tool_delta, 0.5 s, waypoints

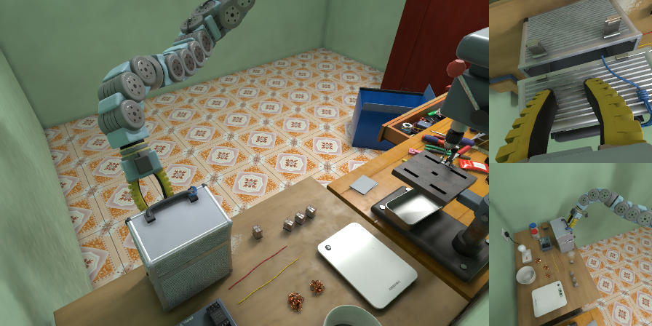R -211 551 485, 32 82 -47, 83 0 56, 38. Base. Camera 768, -1 65 76, 100 1 0

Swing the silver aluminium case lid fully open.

R421501484500490500499 B500500500
